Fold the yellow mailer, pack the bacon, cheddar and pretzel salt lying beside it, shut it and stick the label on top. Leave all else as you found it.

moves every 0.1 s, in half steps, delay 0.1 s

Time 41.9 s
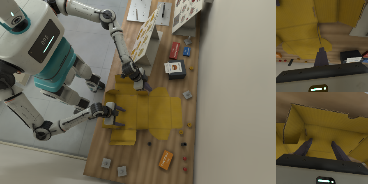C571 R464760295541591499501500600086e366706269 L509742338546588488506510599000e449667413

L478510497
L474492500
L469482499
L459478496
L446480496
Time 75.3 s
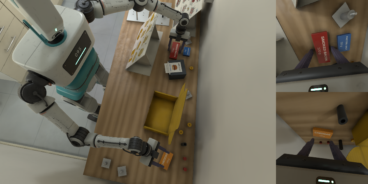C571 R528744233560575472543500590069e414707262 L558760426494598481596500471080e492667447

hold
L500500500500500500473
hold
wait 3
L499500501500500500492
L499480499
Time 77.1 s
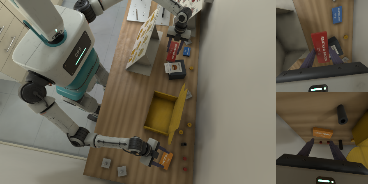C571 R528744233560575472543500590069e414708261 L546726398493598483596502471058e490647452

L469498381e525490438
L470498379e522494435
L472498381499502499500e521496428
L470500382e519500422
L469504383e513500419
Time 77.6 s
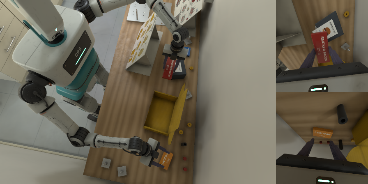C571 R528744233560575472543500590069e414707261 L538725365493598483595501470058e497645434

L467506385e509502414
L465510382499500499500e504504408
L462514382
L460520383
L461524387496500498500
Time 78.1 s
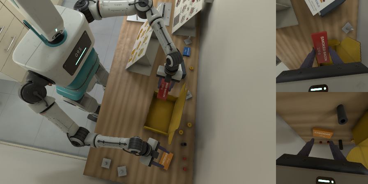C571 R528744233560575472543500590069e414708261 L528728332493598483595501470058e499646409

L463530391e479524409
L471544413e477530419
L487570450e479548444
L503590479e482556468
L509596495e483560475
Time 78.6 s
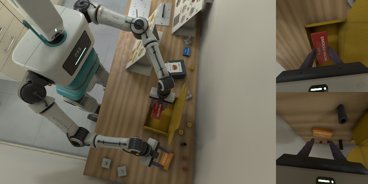C571 R528744232560575472543500590069e414707261 L519740307494598482595501470058e493656386

L510582499e483556478
L506560500e485538484
L501534501
hold
L500502500
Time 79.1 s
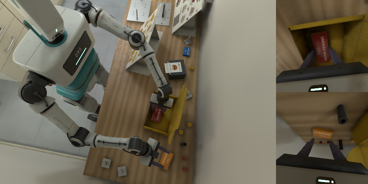C571 R528744233560575472543500590069e414708261 L521759306494598481595500470058e489668380

hold
hold
R500500500500500500540 L500500500500500500510
R500500500500500500540
R500500500500500500540
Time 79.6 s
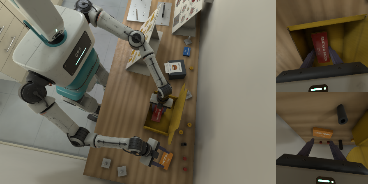C571 R528744233560575472543500590069e414708261 L521759306494598481595500470061e489668380

R500500500500500500540
R500500500500500500525
hold
hold
hold
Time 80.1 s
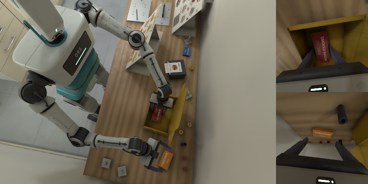C571 R528744233560575472543500590122e414708261 L521759306494598481595500470068e489668380

L500484500
L499452499500502500500
L499422499
L496406501
L498406510500496500500e518436529
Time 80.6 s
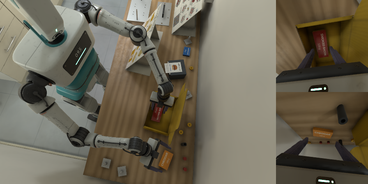C571 R528744233560575472543500590122e414708261 L521747306494598481595500469068e491663383

L504418529499490501500e520438549
L515440556497478500500e525448577
L526464587495466497500e528458606
L535480608492458497500e521462623
L537486614493456498500e508468621
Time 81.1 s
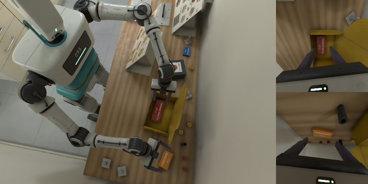C571 R528744232560575472543500590122e414707261 L525730321501597477599496490068e498647401

L537488611493456498500e498474612
L539490610493454498500e489480606
L544492610495454497500e483488601
L550496611493456495500e479494591
L553500608493454495500e474496585
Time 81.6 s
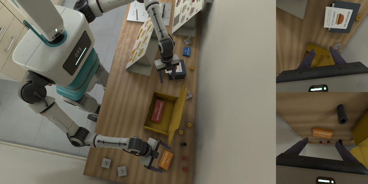C571 R528744233560575472543500590122e414708261 L536727352516595473594494533068e496640433

L556504608493454498500e473502575
R501504499 L560506607493454498500e474504564
R504514499 L563508607493454495500
R506522498499502499500 L563508604495454494500
R507524496 L560510604495454497500
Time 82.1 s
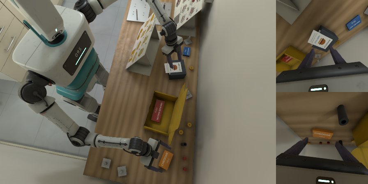C571 R528746232560575471543500590122e414708262 L553728382531592476570495571068e489641453

R507524496 L558514598493458495500
R507522496 L555518593495462494500
R507522496499502499500 L554524591496462496500
R507524496 L555538593495464497500
R507528496 L557550588495466497500
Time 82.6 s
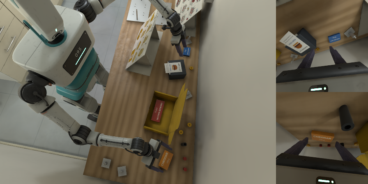C571 R530753231560574470544500590122e415708264 L568733409542590485538498593068e485647461

R509530495 L552558580496470496500
R507526496 L538548558497480497500
R504514499 L517524528499490499500
hold
hold
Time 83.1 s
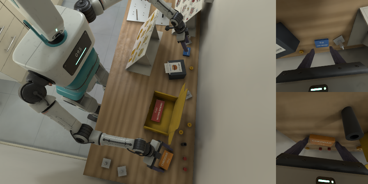C571 R532759230560574470544500590122e417708266 L578745424545589491519501598068e486654460

hold
R500500500501500499472 L501500499501500499521
hold
R499500499500500500500 L500500500
hold
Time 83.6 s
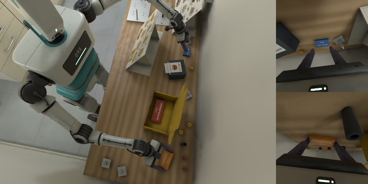C571 R532759230561573470544500590099e417708266 L578744424546588492519500598068e486653460

hold
hold
R499482501500500500491
R496444504
R484416515
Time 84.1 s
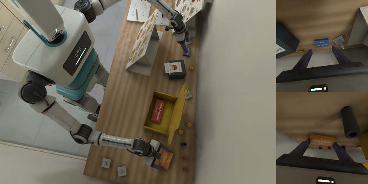C571 R532756231561574470544500590099e417708265 L578744424546588492519500598089e486653460

R460414533500498500500e463506474
R443426553500494500500
R445438570500494500500
R460450581500494500500
R481466587501494501500
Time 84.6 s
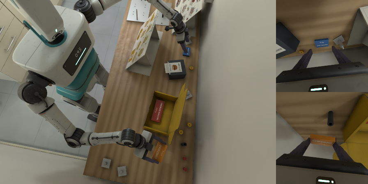C571 R520735244562573472541500591099e408711261 L578744424546588492519500598089e486654460

R502480592501492501500 L501504499
R517490600500492500500 L504512499
R526494605500492500500 L506518500
R533498610500492500500 L507520502
R535504606500492500500 L507520499500502500500
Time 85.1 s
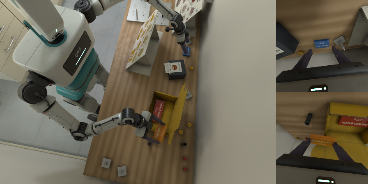C571 R523731271564574476535500594099e412714269 L579747424546588492519500598089e487655459

R531518593500494500500 L506520498
R529538565501494499500 L507520499
R525566531 L508518501
R521584506e491508511 L507518499
R517586495e490506506 L506522500
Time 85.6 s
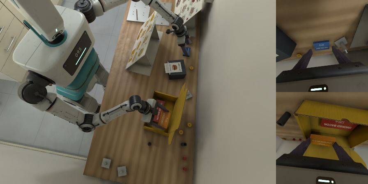C571 R531743288564574479531500595099e419715280 L581753424546589491520500598089e488658456

R512574495e493508507 L506526500
R506554498 L507528499
R500532497 L507524499
L504512499
hold
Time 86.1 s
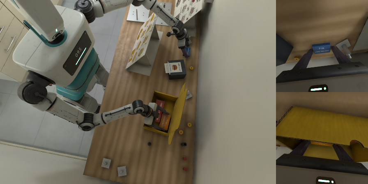C571 R533758288565573480530500595099e417717282 L583759424546589491520500598089e490663452

hold
R500500500
R500500500500500500510 L499500501500500500480
hold
hold
R500500500
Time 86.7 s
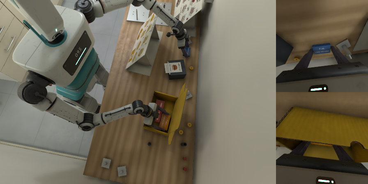C571 R533758288565573480530500595107e417717282 L583759424546588491520500598075e490663452

hold
hold
R497486500 L500480497500500500492
R496454501 L498440494e496462517
R491426502e506494495 L488408481e490444525
R481412506e509488489 L476402457499502501500e487444525
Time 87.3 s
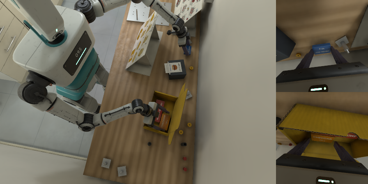C571 R533751288565573480530500595109e418717281 L582751423546588491520500598074e490659454

R474408504501500501500e511484482 L467408436499504501500e489450515
R471414494504498504500 L462414427e494458508
R466430474512496511500 L458424420500502500500e496464501
R463446450520492517500 L453438414500504500500e504468489
R459458432526488523500 L449454409e508470479
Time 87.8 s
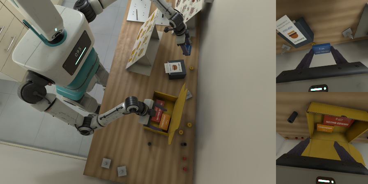C571 R524729285561578486528495596109e420712276 L572727404546588490522500598074e487646458

R458460425530488524500 L449466406e513472470
R456462427530488524500 L445482405
R456460427530486524500 L441496400500502500500
R464466441524490518500 L438502397
R482482471512496508500 L438506397499502501500e524488436
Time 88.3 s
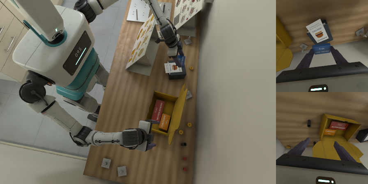C571 R513718265543589516520474594109e422702262 L557721377546588490523499597074e491640449

L440506396499504501500e523486426
R501500501499500501500 L440508399e520492423
L438512397499504501500e518500417
L438516394e514502410
L440520396500504500500
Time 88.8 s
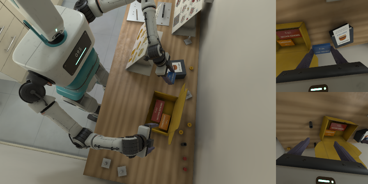C571 R511716263541589519519472594109e423699260 L540724349545588488526500597074e497637429

L440522396500504500500
L441526397500504500500
L442528399500506500500e490520402
L453538411e487526416
L477558438497504500500e488538436
